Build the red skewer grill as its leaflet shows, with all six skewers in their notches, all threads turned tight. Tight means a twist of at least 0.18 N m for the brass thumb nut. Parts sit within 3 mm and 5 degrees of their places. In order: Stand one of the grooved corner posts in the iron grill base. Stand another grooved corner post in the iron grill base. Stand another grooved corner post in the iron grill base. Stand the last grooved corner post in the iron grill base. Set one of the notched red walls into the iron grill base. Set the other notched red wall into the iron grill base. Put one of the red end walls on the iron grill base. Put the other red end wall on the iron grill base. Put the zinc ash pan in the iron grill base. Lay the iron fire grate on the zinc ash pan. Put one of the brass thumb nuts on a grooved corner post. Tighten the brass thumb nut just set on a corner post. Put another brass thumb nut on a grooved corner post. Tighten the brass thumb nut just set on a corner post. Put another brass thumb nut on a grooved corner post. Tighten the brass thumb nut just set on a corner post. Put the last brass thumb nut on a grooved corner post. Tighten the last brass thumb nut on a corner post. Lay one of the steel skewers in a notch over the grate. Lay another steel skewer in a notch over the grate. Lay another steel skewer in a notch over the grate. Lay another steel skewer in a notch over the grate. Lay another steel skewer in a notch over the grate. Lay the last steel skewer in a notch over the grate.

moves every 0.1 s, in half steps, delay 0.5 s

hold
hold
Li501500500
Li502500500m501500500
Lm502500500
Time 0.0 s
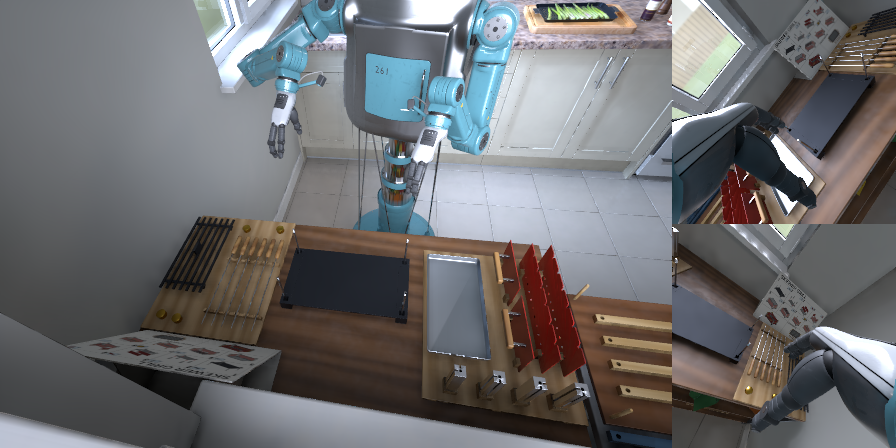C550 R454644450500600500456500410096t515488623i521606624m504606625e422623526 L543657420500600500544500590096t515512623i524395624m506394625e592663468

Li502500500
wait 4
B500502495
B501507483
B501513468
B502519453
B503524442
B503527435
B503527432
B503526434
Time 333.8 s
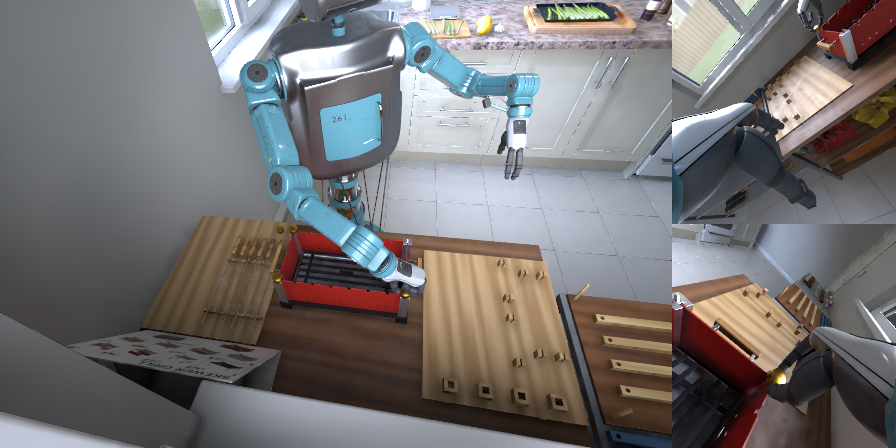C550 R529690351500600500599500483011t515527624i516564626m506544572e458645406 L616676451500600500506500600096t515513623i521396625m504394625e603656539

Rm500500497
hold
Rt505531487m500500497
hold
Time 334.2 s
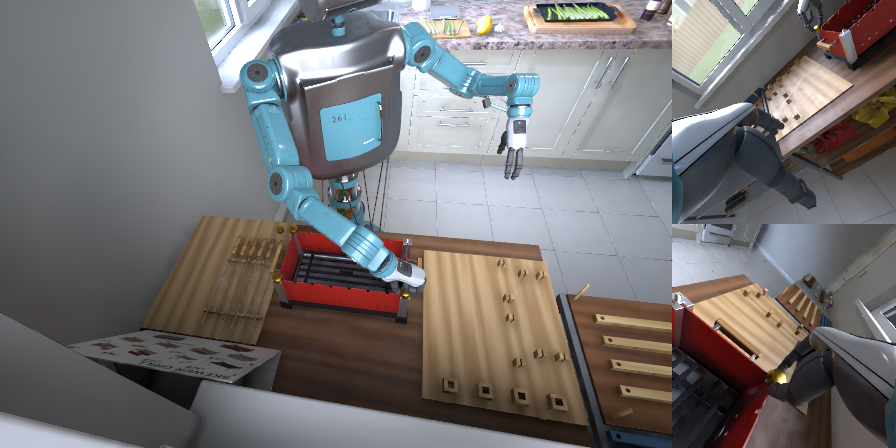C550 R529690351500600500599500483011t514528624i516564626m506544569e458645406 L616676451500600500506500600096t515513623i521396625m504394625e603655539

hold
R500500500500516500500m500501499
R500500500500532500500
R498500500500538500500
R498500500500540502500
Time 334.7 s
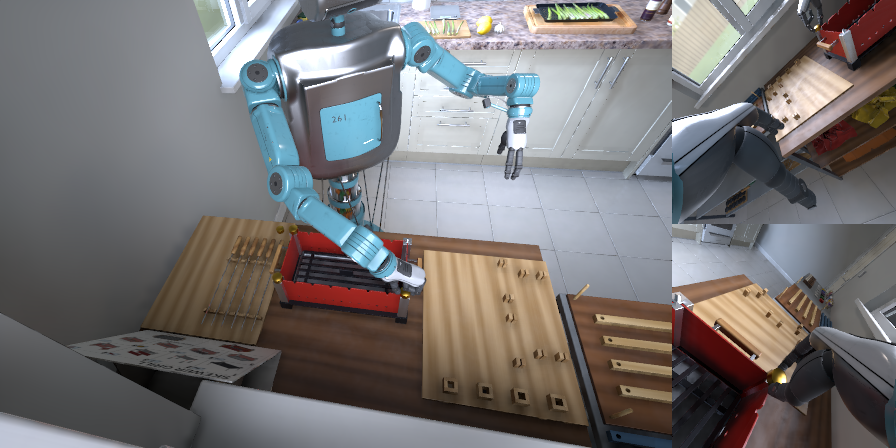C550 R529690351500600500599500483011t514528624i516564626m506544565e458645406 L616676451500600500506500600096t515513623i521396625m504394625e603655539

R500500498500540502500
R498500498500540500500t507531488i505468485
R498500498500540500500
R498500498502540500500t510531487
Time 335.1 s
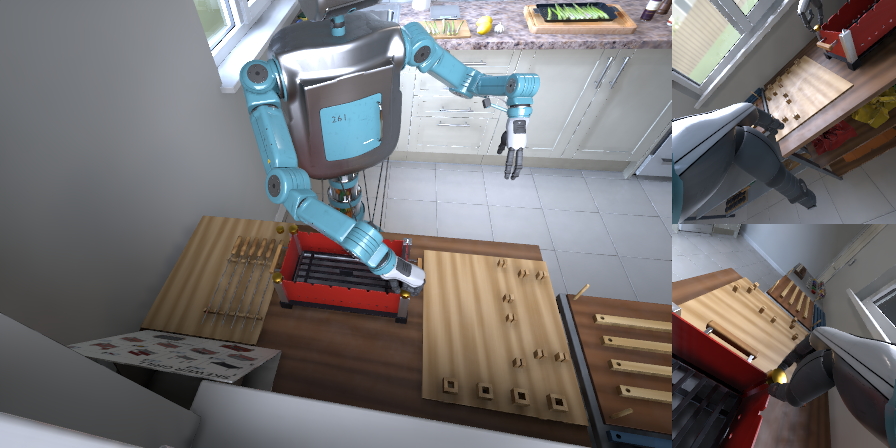C550 R529690351501600500595499469011t514528624i516564626m506545563e456647407 L616676451500600500506500600096t515513623i521396625m504394625e603655539

R500500500502536500500
R500498502500532500500
R500498502500532502500
R502498502500532502500
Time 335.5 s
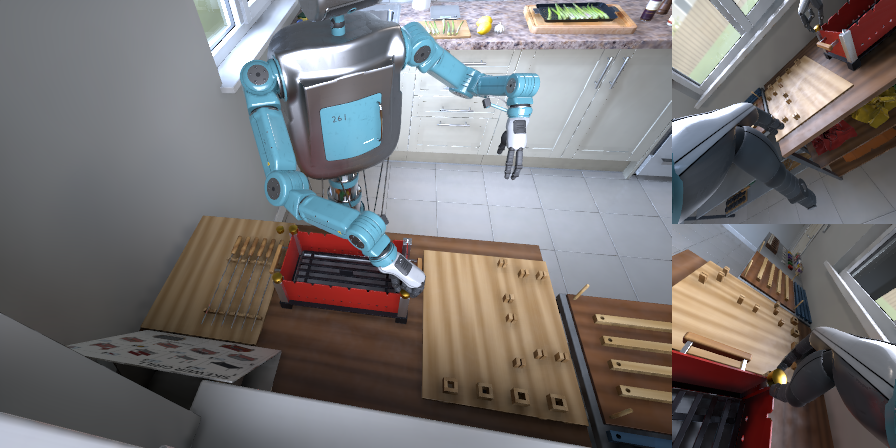C550 R529690351501600500583500444011t512528624i517564626m506545563e454652410 L616676451500600500506500600096t515513623i521396625m504394625e603655539

R502498502500530500500
R502498502500530500500t512531488
R502498502500532500500e514498503
R502498502500532500500
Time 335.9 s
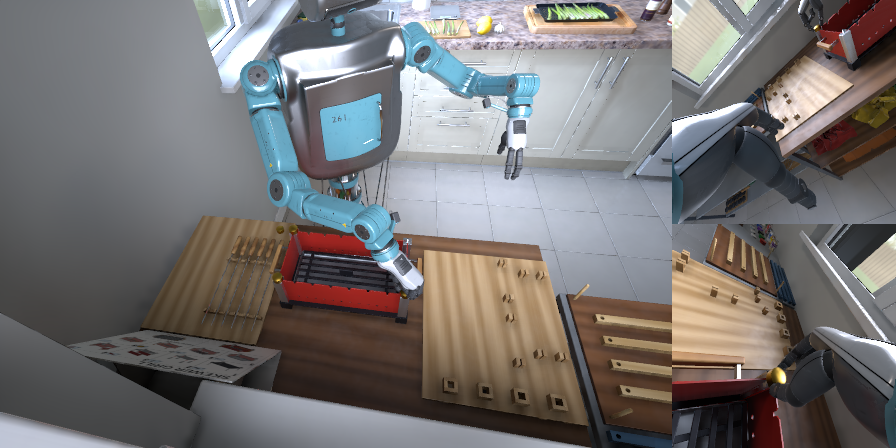C550 R528690351500600500566500424010t512529624i517563626m506545563e455654412 L616676451500600500506500600096t515513623i521396625m504394625e603656539

R500496502500532502500t514531487i504470486
R502496502502530502500
R502496502502530500500
R500496502500530500500t515531487
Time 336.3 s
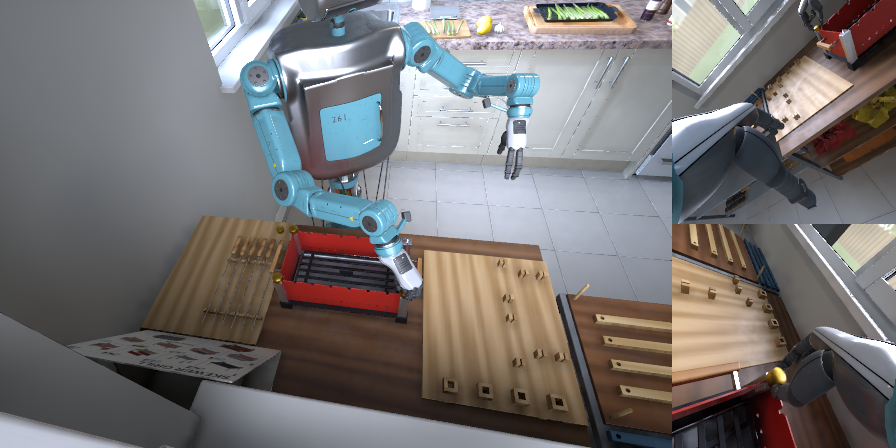C550 R528691351500600500547500412010t510529623i517563625m506545563e458656414 L616676451500600500506500600096t515513623i521396625m504394625e603655539

R500496502500524502500
R502496504502516502500
R502496502502512500500e507490495
R502496502502512500500
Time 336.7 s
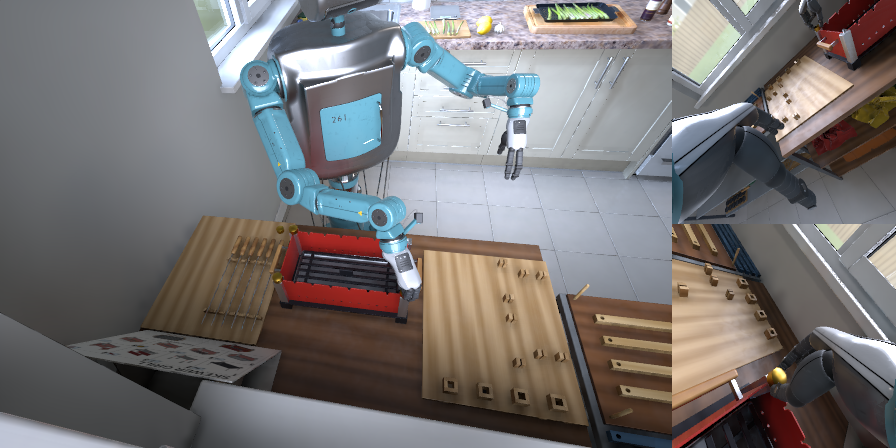C550 R528691351500600500527500404010t511529624i517562625m506545563e461655415 L616676451500600500506500600096t515513623i521396625m504394625e603655539

R500498502500496500500t516532487i504471487e500504504
hold
hold
hold
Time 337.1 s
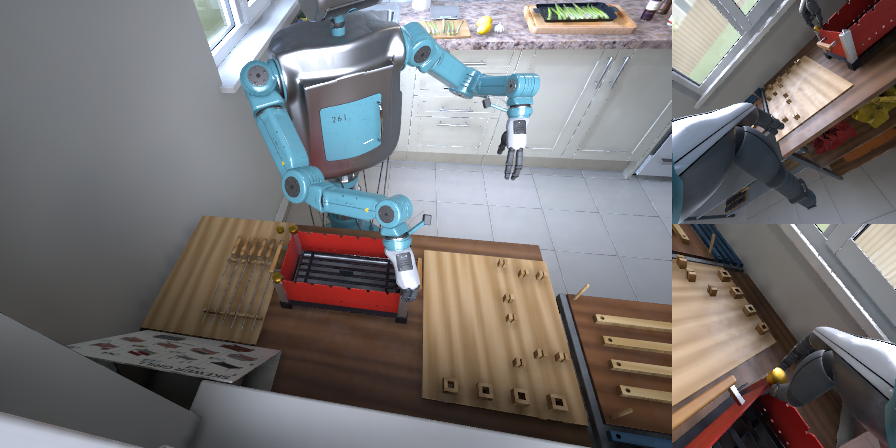C550 R528691351500600500512500401010t511529624i517563625m506545563e465654416 L616676451500600500506500600096t515513623i521396625m504394625e603655539

hold
hold
R502500500500496500500t510523492i502478491
R502498500500492500500t503507498i500494498
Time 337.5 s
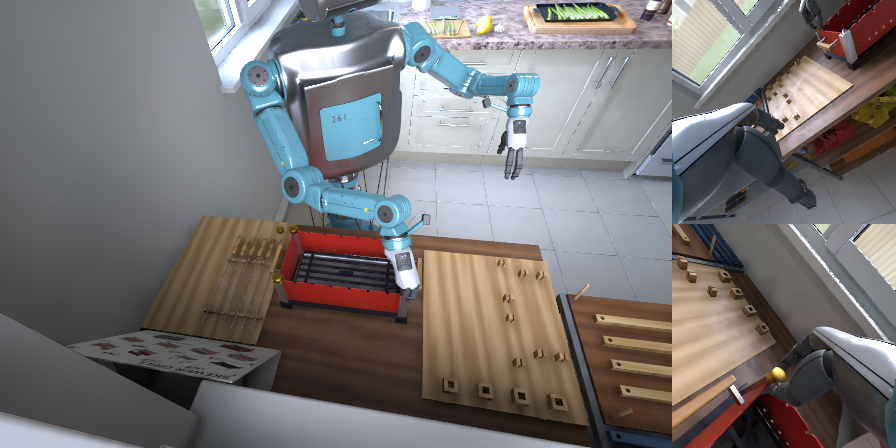C550 R528691351501600499514499401011t514528624i517563625m506545563e464655416 L616676451500600500506500600096t515513623i521396625m504394625e603655539

R502496502502494500500t500499500i500501500
R502494500t500499500i500501500
R500486500t500498500i500501500
R500478500500500500500t500498500i500502500
R498466500t501495500i500505500m500499502
R498460500t501492500i499510500m500499506
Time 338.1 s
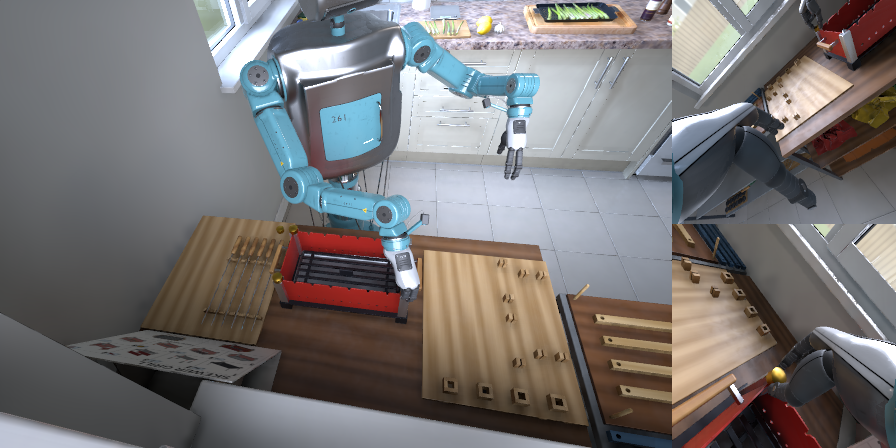C550 R528691351501600499517499401011t514528624i517563625m506545563e463655416 L616676451500600500506500600096t515513623i521396625m504394625e603655539

R498464500t501494500
R500472500i499505500m500500506
R500486500i499501499m500500506
hold
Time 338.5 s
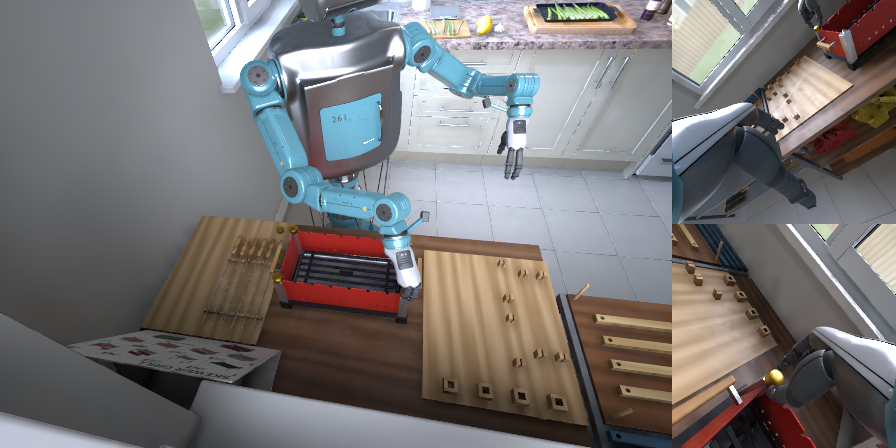C550 R529689351501600500518500402015t514525624i517566626m506545563e464654415 L616676451500600500506500600096t515513623i521396625m504394625e603655539

R500500500i499500500m500500503
hold
hold
hold
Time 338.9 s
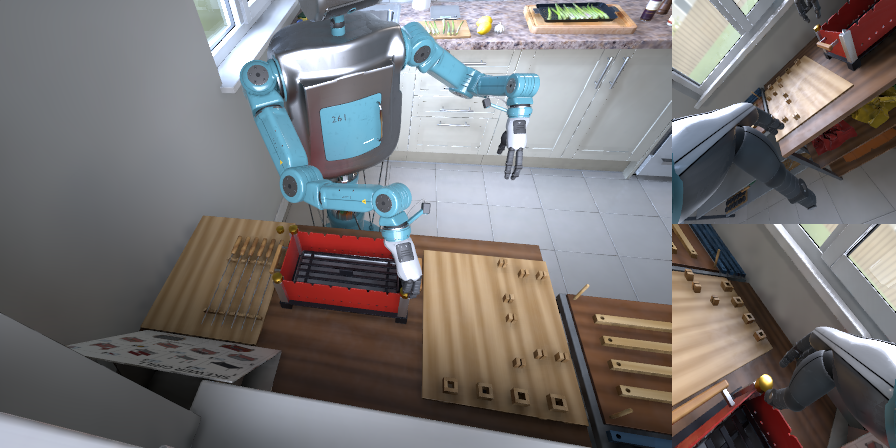C550 R528681351501600500518500402026t515518624i516575626m506544569e464652414 L616676451500600500506500600096t515513623i521396625m504394625e603655539

hold
R500500502
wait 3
B500501499
B499504491
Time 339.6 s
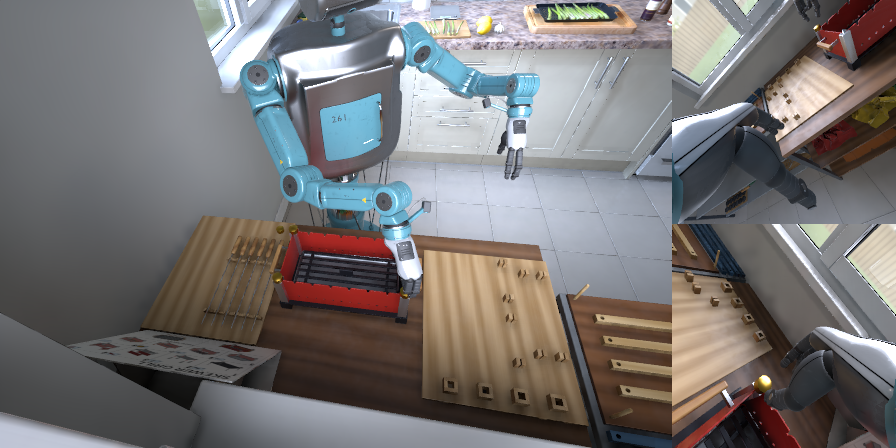C550 R528680351501600500518500402027t515518624i515575626m506544574e464652414 L616676451500600500506500600096t515513623i521396625m504394625e603655539

B498509478
R500500500 B498516464
B498521452
B497526441
B496529434
B496531430
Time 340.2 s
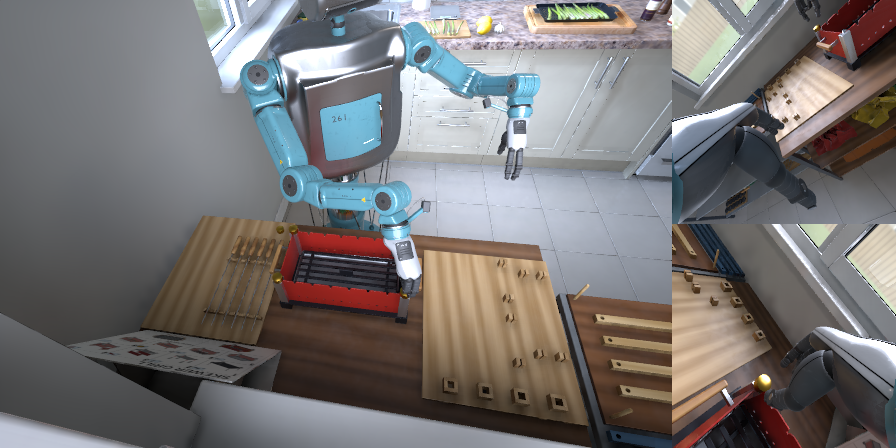C550 R527680351501600500517500401027t515518624i515575626m506544574e464652414 L616676450500600500507500600096t515513623i521396625m504394625e604655538

B497531429
B497531430
B497529435
B497525443
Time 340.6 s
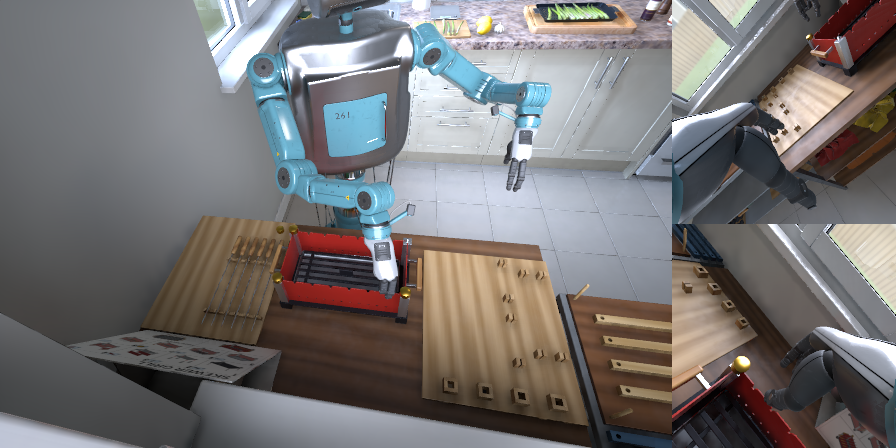C550 R516680351501600500506500400027t515518624i515575626m506544574e459652423 L616676439500600500519500598096t515513623i521396625m504394625e616655525

B498520454
B498514466
B499508480
B499503493
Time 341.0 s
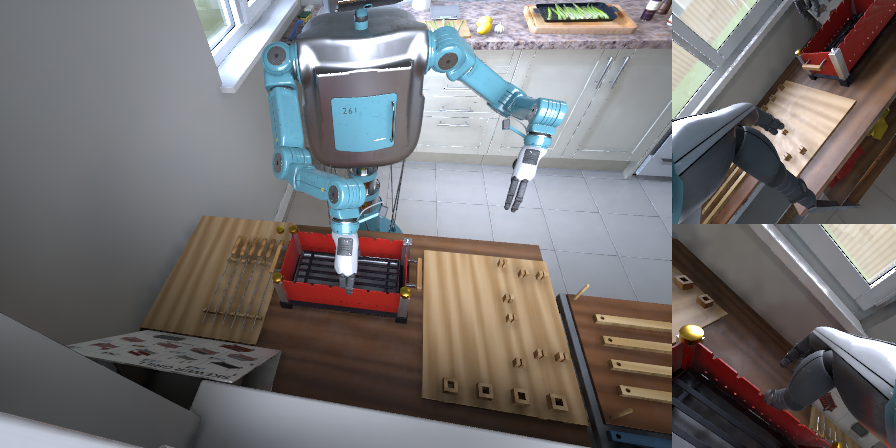C550 R492680355501600500481500402027t515518624i515575626m506544574e455652437 L610676417500600500542500591096t515513623i521396625m504394625e630655503

hold
hold
hold
hold
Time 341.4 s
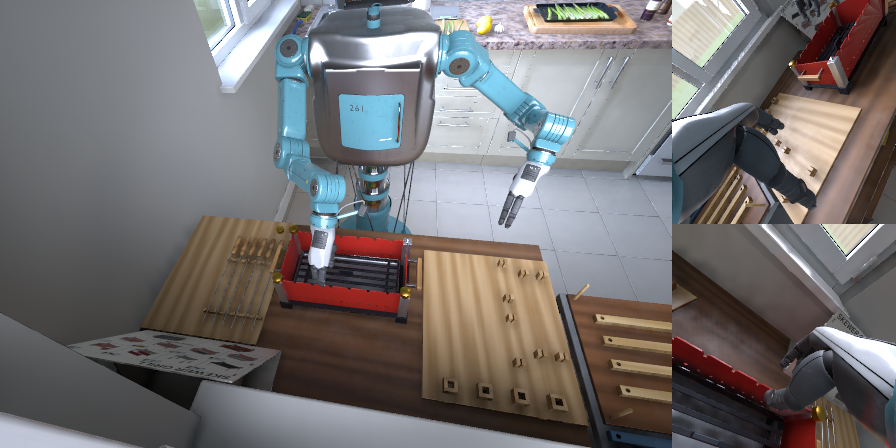C550 R478680361501600500467500406027t515518624i515575626m506544574e454652447 L605677404500600500555500583096t515513623i521396625m504394625e637655486

hold
hold
hold
hold
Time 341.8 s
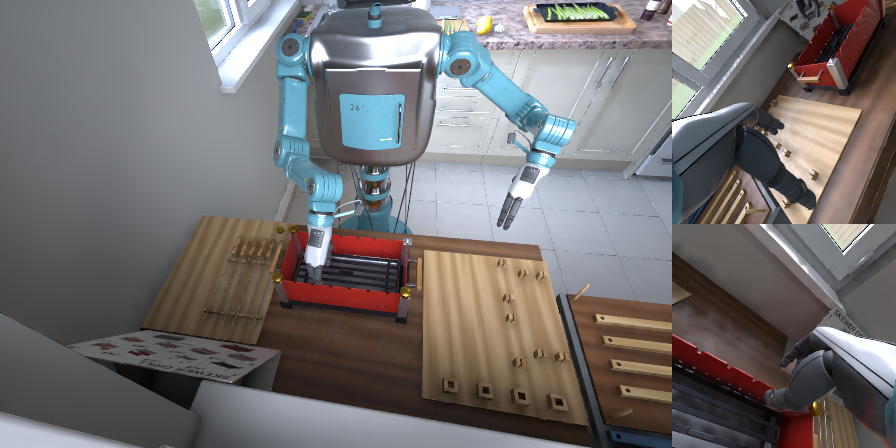C550 R477680361501600500466500406027t515518624i515575626m506544574e454652448 L604676403500600500556500583096t515513623i521396625m504394625e637655485

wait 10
R493500513500496500500
R481502528500492500500
R466502551500486500500e444534534
R456502570500482500500e424538548
R447504585500476500500
R442504594502474500500
R439504598502474500500
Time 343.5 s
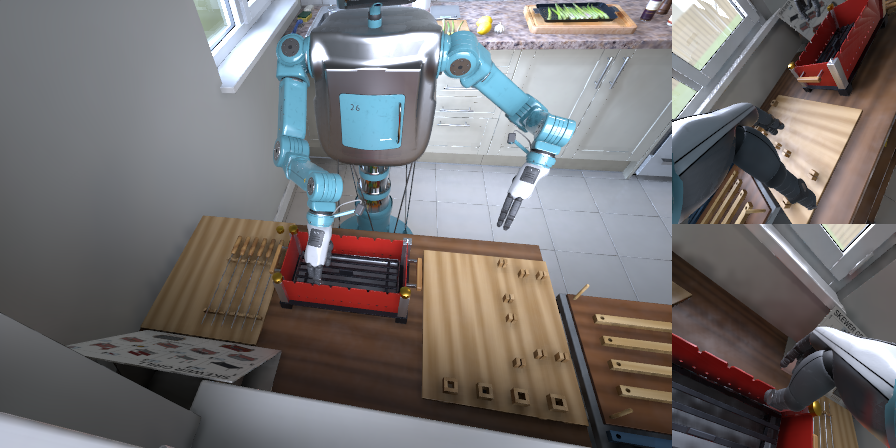C550 R477680361500600500466500406027t515518624i515575626m506544574e453653448 L604676403500600500556500583096t515513623i521396625m504394625e637655485

R437504598502474500500
R437504598502472500500
R438504596502472500500
R438504596502474500500
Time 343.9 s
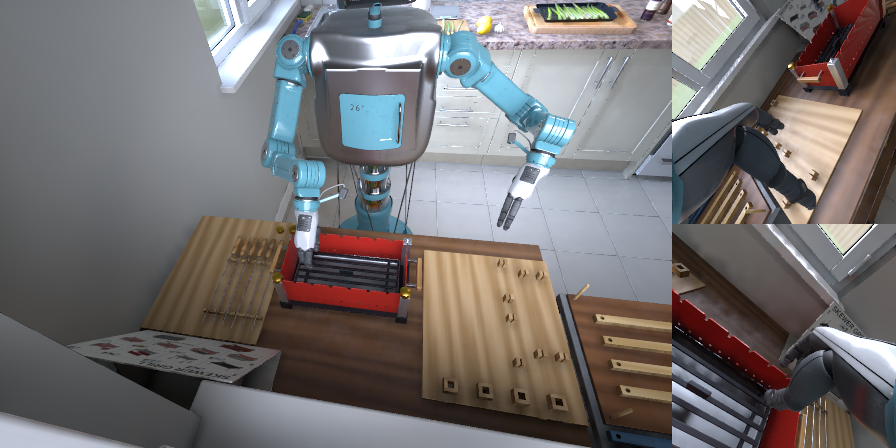C550 R468681376500600499479499402027t515518624i515575626m506544574e439661458 L604676403500600500556500583096t515513623i521396625m504394625e637655485

R437504598502474500500
R437506598502472500500
R440512596502472500500
R444530591502470500500
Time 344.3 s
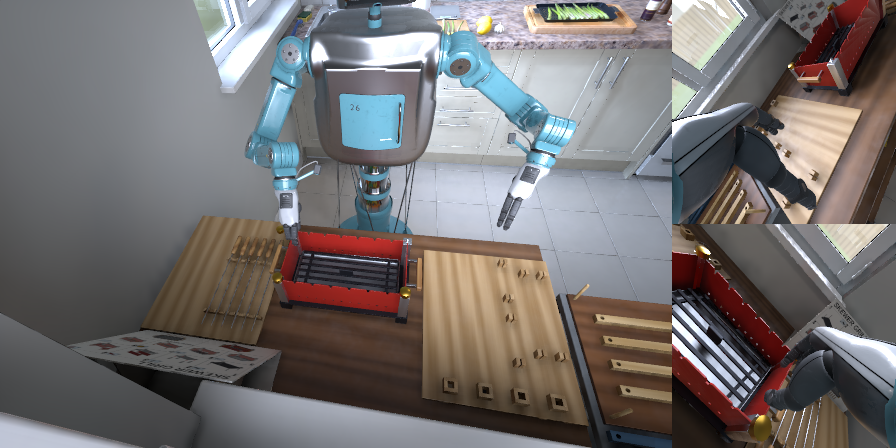C550 R456681397500600499498499400027t515518624i515575626m506544574e421666477 L604676403500600500556500583096t515513623i521396625m504394625e637656485

R449552579502466498500
R462578558500466500500
R476596536500468500500
R488600517500472500500
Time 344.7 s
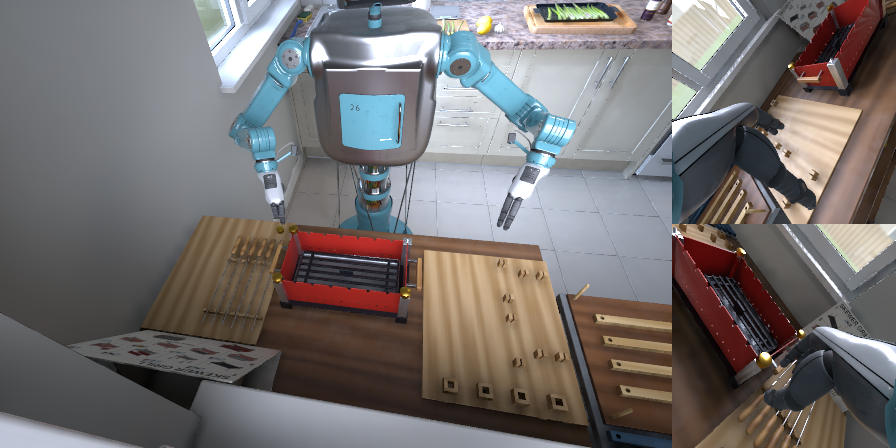C550 R443682417500600499518499402027t515518624i515575626m506544574e405661500 L604676403500600500556500583096t515513623i521396625m504394625e637656485

R495592506500476500500
R500570502500484500500
R500546500500490500500
R500522500
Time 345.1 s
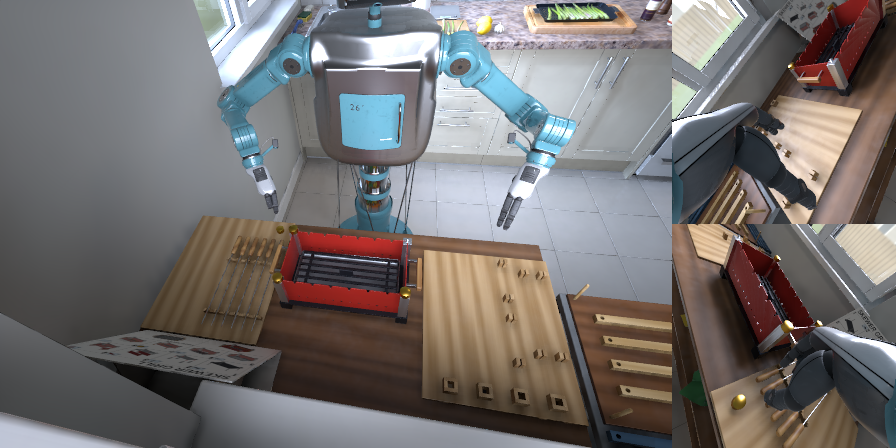C550 R433693434500600500541500409027t515518624i515575626m506544574e396649522 L604676403500600500556500583096t515513623i521396625m504394625e637656485

hold
R500500500
hold
hold
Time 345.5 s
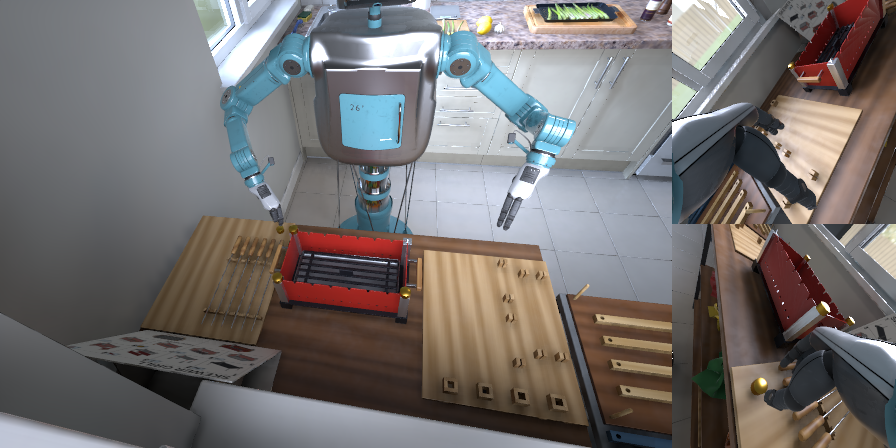C550 R431712436501600500556499417027t515518624i515575626m506544574e398652523 L604676403500600500556500583096t515513623i521396625m504394625e637656485

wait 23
R500510500500498502500
R500522500
R500534500
R500538500502500500500t500503500i500497500
R500534500t500505500i500495500
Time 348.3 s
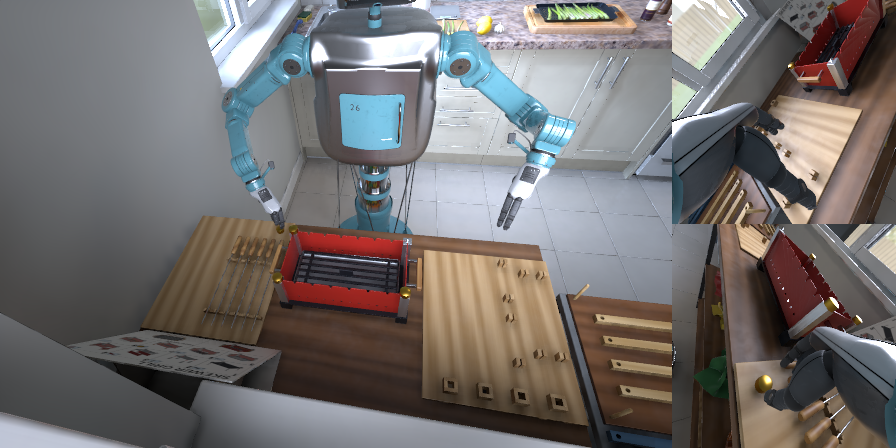C550 R431714436500600500557500418027t515518624i515575626m506544574e399653523 L604676403500600500556500583096t515513623i521396625m504394625e637655485

R500526500i500495500
R500516500t500504500i500494500
Rt500504500i500494500
Ri500494500
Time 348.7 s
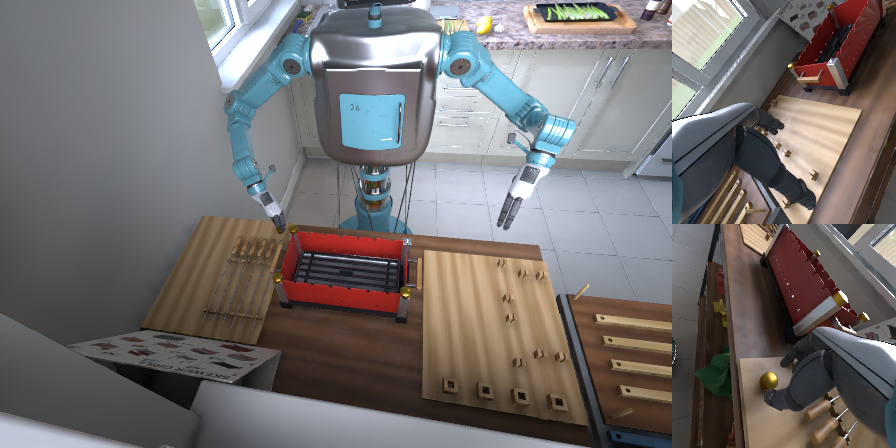C550 R431719436499600500558500419027t515518624i515575626m506544574e400654522 L604676403500600500556500583096t515513623i521396625m504394625e637655485

Rt500504500i500494500
Rt500504500i500494500
Rt500501500i500499499
Rt500503499i500495498
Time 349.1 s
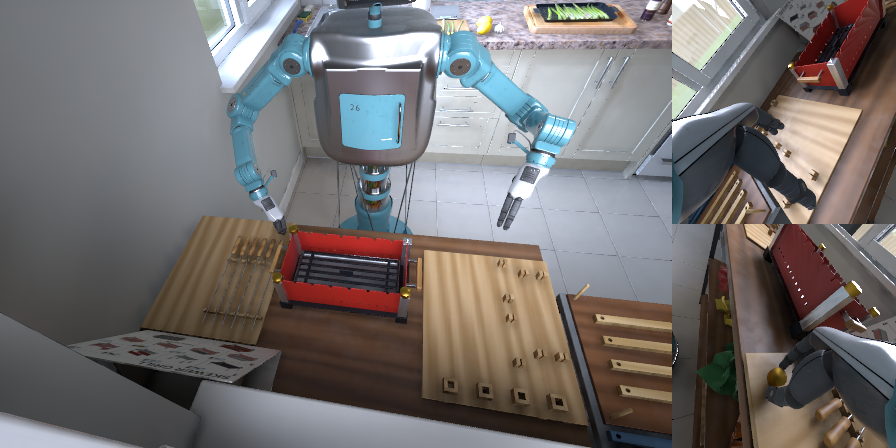C550 R431724436499600501558501419019t515523624i515569626m506544574e402657522 L604676403500600500556500583096t515513623i521396625m504394625e637655485

Rt500507498i501491497m500500498
Rt501511497i502489497m500500497
Rm500500497
Rt501510498m500500497
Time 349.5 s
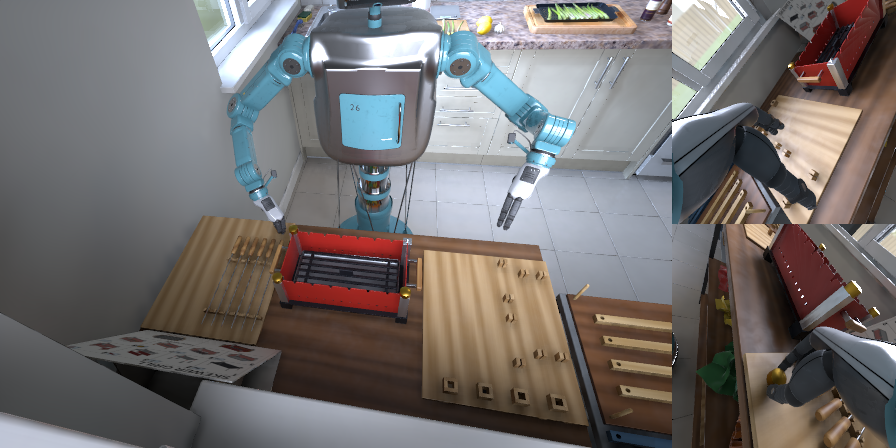C550 R431724436499600500558501419013t515526624i515564626m506544574e402657522 L604676403500600500556500583096t515513623i521396625m504394625e637655485

R500498500m500500497
R500486500m500500497
R500470500500498500500
R500446500500494500500m500500497e484478502
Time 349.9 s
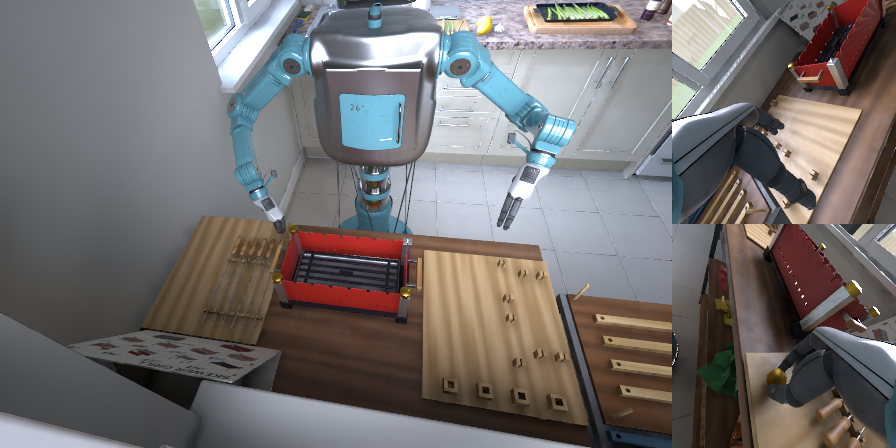C550 R431724436499600501558501419012t515526624i515563625m506544572e402657522 L604676403500600500556500583096t515513623i521396625m504394625e637655485

R500422500500492500500
R500402500500488500500
R502390500500484500500m500500497
R509388495500482498500
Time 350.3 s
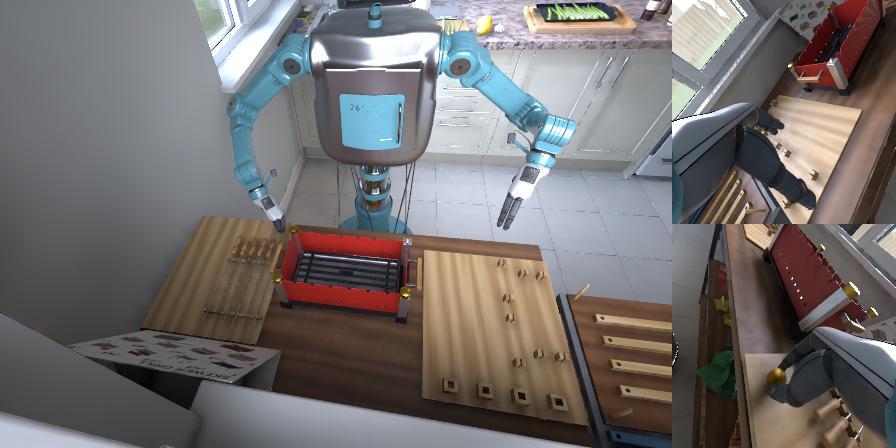C550 R431723436499600500558501419012t515527624i516563625m506544568e401657522 L604676403500600500556500583096t515513623i521396625m504394625e637655485

R521392490500480498500
R548418479500480500500
R580452468502480500500
R601480460502480498500
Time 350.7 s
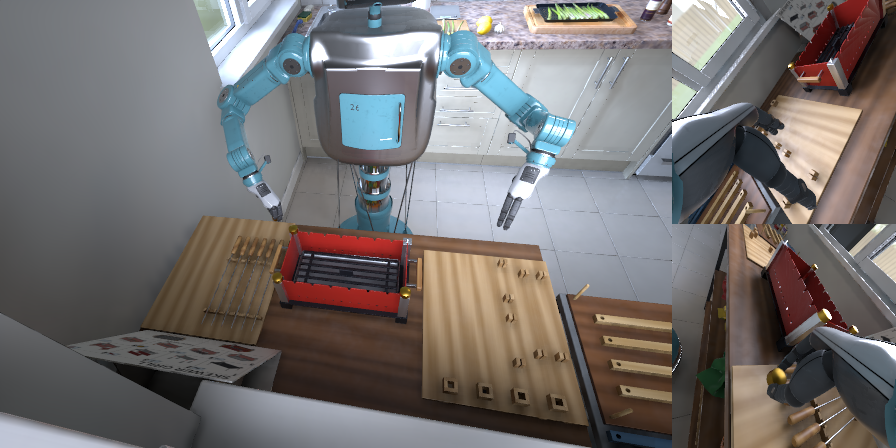C550 R431705436499600500564501423012t515527624i516563625m506544566e396649522 L604676403500600500556500583096t515513623i521396625m504394625e637655485

R607492457500482498500
R607498457498482500500
R607498457498482500500
R607500457500484498500e574544409
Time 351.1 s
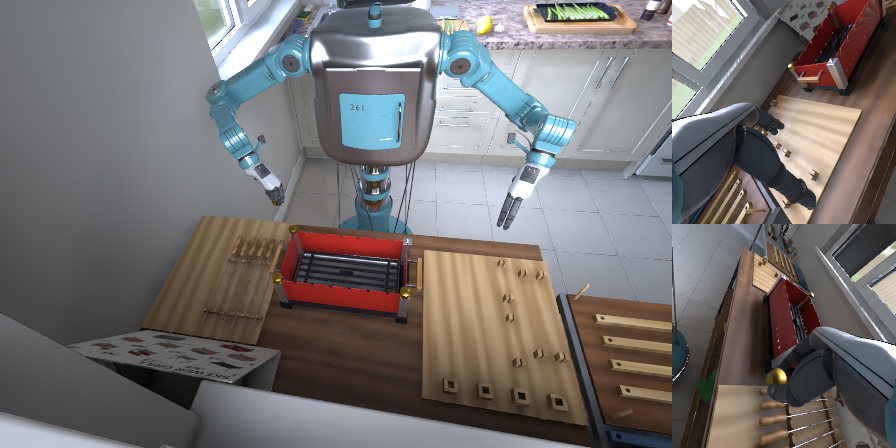C550 R439686433499600500574501433012t515527624i516563625m506544563e391642515 L604676403500600500556500583096t515513623i521396625m504394625e637655485

R607500457500484498500
R607500457498482500500
R607498457498482500500
R607498457498484500500
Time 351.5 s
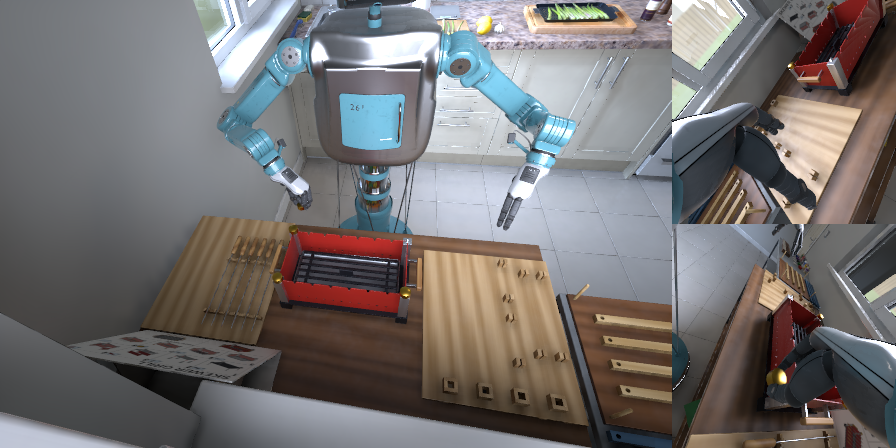C550 R461684424499600500583501444012t515527624i516563625m506544563e400654495 L604676403500600500556500583096t515513623i521396625m504394625e637655485

R607498457500484498500
R607500457500484498500
R605500457498482498500
R605498457498482500500
